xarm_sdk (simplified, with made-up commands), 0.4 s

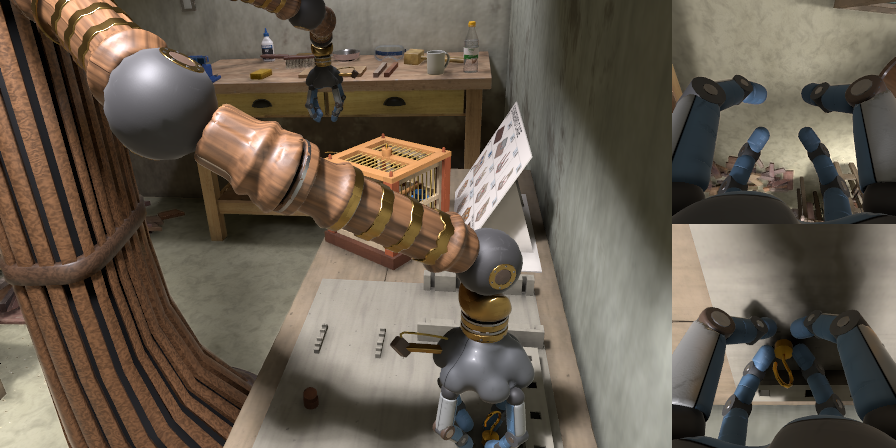R 701 -497 27, 0 0 -100, 79 61 0, 30, tips 0 -25 177, 23 0 176, 2 25 177, -27 -2 178. L 366 939 105, 0 1 -100, 67 -74 -1, 60, tips 0 40 179, 39 0 179, 0 -40 179, -40 0 179. Camera 584 -1123 673, -9 89 -44, 100 7 -7
right.set_servo_cartesian([701.2, -497.4, 27.4, 179.9, 0.0, 127.5])
right.set_gripper_position(132)
right.move_thumb(0.0, -24.7, 176.6)
right.move_index(23.3, 0.2, 176.2)
right.move_middle(2.4, 25.2, 177.4)
right.move_ring(-27.2, -1.7, 177.8)
left.set_servo_cartesian([366.3, 938.9, 104.6, -179.6, 0.0, 42.1])
left.set_gripper_position(261)
left.move_thumb(0.0, 40.0, 179.1)
left.move_index(39.3, 0.2, 178.8)
left.move_middle(0.0, -39.6, 178.8)
left.move_ring(-39.8, 0.0, 178.8)

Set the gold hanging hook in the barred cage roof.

right.set_servo_cartesian([684.6, -495.0, 27.1, 179.9, -0.1, 127.5])
right.set_gripper_position(111)
right.move_thumb(0.0, -24.1, 177.0)
right.move_index(22.9, 0.2, 176.0)
right.move_middle(0.2, 21.3, 175.8)
right.move_ring(-22.9, 0.3, 176.0)
left.set_servo_cartesian([366.1, 938.8, 104.9, -179.6, 0.0, 42.1])
left.set_gripper_position(263)
left.move_thumb(0.0, 39.9, 179.0)
left.move_index(39.1, 0.0, 179.2)
left.move_middle(0.3, -40.4, 179.1)
left.move_ring(-40.3, 0.0, 179.0)
